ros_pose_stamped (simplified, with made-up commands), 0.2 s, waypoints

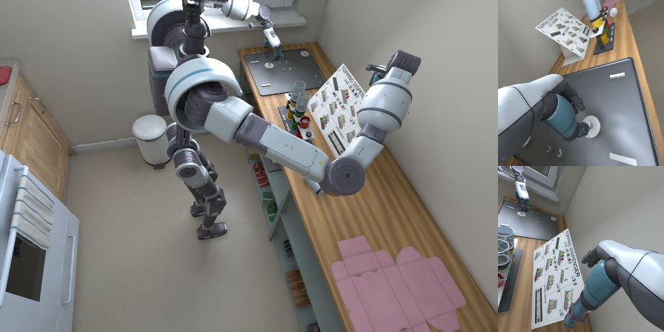R 723 -194 1229, 1 -1 -100, 64 77 0, 119, tips 21 -14 152, 30 130 154, 6 130 155. L 599 535 930, 0 0 -100, -46 89 0, 30, tips 21 -33 153, 29 -83 155, 6 -83 155. Base. Camera -134 -870 2012, 24 51 -83, 94 -34 7
right_pose: {position: {x: 0.7232, y: -0.1936, z: 1.2294}, orientation: {x: 0.338, y: 0.941, z: -0.002, w: 0.004}}
right_gripper: {position: 0.1190}
right_thumb: {thumb_x: 0.0213, thumb_y: -0.0136, thumb_z: 0.1519}
right_index: {index_x: 0.0299, index_y: 0.1296, index_z: 0.1536}
right_middle: {middle_x: 0.0058, middle_y: 0.1303, middle_z: 0.1545}
left_pose: {position: {x: 0.5987, y: 0.5347, z: 0.9296}, orientation: {x: -0.234, y: 0.972, z: 0.000, w: 0.001}}
left_gripper: {position: 0.0298}
left_thumb: {thumb_x: 0.0209, thumb_y: -0.0328, thumb_z: 0.1533}
left_index: {index_x: 0.0294, index_y: -0.0827, index_z: 0.1549}
left_middle: {middle_x: 0.0059, middle_y: -0.0833, middle_z: 0.1545}
base: {forward: 0.0000, left: 0.0000, turn_left: 0.000}

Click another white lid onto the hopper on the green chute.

right_pose: {position: {x: 0.7236, y: -0.1941, z: 1.2298}, orientation: {x: 0.338, y: 0.941, z: -0.002, w: 0.004}}
right_thumb: {thumb_x: 0.0212, thumb_y: -0.0135, thumb_z: 0.1519}
right_index: {index_x: 0.0300, index_y: 0.1295, index_z: 0.1536}
left_pose: {position: {x: 0.5979, y: 0.5400, z: 0.9102}, orientation: {x: -0.230, y: 0.973, z: 0.002, w: 0.000}}
left_gripper: {position: 0.0301}
left_thumb: {thumb_x: 0.0210, thumb_y: -0.0326, thumb_z: 0.1533}
left_index: {index_x: 0.0294, index_y: -0.0820, index_z: 0.1545}
left_middle: {middle_x: 0.0059, middle_y: -0.0834, middle_z: 0.1545}
base: {forward: -0.0001, left: -0.0001, turn_left: 0.000}
